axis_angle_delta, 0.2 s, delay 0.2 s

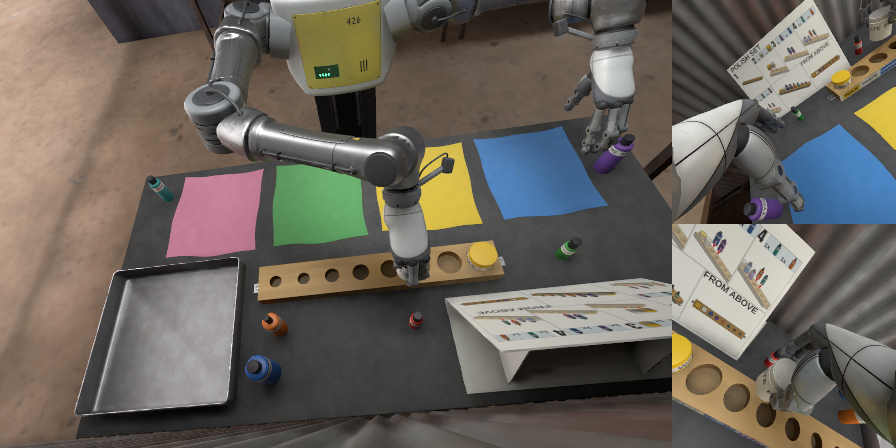R 712 88 135, 0 -1 -100, 100 0 0, 45, tips 13 19 134, 26 79 135, 7 80 136, -11 47 60. L 476 480 196, 0 0 -100, -100 0 0, 104, tips 9 10 133, 25 -112 135, 7 -113 135, -11 -113 131. Base. Camera 964 -6 759, -50 -7 -86, 7 99 -12

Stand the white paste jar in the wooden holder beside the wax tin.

right position: -2.1 8.1 -0.5; rotation: 0.02 0.04 1.00 2.3; gripper: 3.0; thumb: -0.1 1.8 -0.3; index: -0.1 -0.8 -0.2; middle: 0.0 -1.0 -0.3; ring: 0.0 0.0 0.0
left position: 0.0 0.0 0.0; rotation: -0.73 -0.67 -0.14 0.1; thumb: 0.0 0.0 0.0
base: 0.0 0.0 0.0
